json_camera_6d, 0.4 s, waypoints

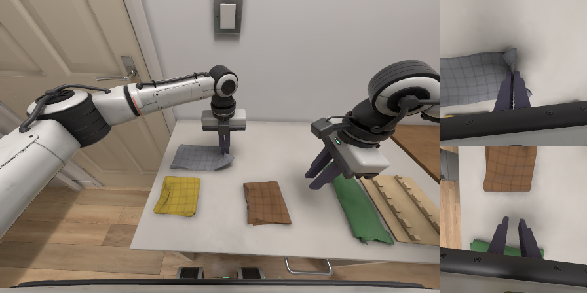R 254 91 400, 0 67 75, 3 -75 67, 22. L 18 15 548, 5 67 74, 100 -1 -6, 4. Base. Head 0 48. Camera 1260, 0 -67 -74
{"right": {"position": [0.254, 0.091, 0.400], "rotation": [-0.999, -0.026, 0.019, 0.032, -0.746, 0.665], "gripper": 0.022}, "left": {"position": [0.018, 0.015, 0.548], "rotation": [0.033, -0.746, 0.665, 0.998, -0.007, -0.058], "gripper": 0.004}, "base": [0.000, 0.000, 0.000], "head": [0.002, 0.839]}

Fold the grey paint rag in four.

{"right": {"position": [0.254, 0.091, 0.400], "rotation": [-0.999, -0.026, 0.020, 0.032, -0.746, 0.665], "gripper": 0.022}, "left": {"position": [-0.003, -0.002, 0.530], "rotation": [0.033, -0.744, 0.667, 0.988, -0.078, -0.135], "gripper": 0.001}, "base": [0.000, 0.000, 0.000], "head": [0.003, 0.839]}
